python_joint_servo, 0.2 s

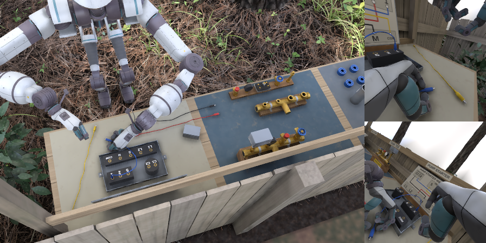R joints 119 66 -74 115 62 -39 31, 808 -211 192, 42 23 -88, 76 44 48, 12, tips 24 35 133, 26 81 135, 9 55 93. L joints 103 33 -71 91 96 -47 24, 775 -95 1, -39 -55 -74, -81 58 0, 7, tips 24 -38 133, 26 -78 135, 9 -54 93. Torso joints 273. Base. Camera 1549 -33 1701, -41 18 -89, 29 96 6
right.servo_j([2.069, 1.155, -1.289, 2.015, 1.081, -0.678, 0.537])
right.gripper.move(0.012)
right.move_thumb(0.024, 0.035, 0.133)
right.move_index(0.026, 0.081, 0.135)
right.move_middle(0.009, 0.055, 0.093)
left.servo_j([1.793, 0.573, -1.243, 1.587, 1.677, -0.824, 0.419])
left.gripper.move(0.007)
left.move_thumb(0.024, -0.038, 0.133)
left.move_index(0.026, -0.078, 0.135)
left.move_middle(0.009, -0.054, 0.093)
torso.move(0.273)
base.move(0.000, 0.000, 0.000)

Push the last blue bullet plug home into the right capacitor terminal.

right.gripper.move(0.013)
right.move_middle(0.009, 0.055, 0.092)
left.servo_j([1.798, 0.573, -1.240, 1.592, 1.676, -0.828, 0.426])
left.move_index(0.026, -0.077, 0.135)
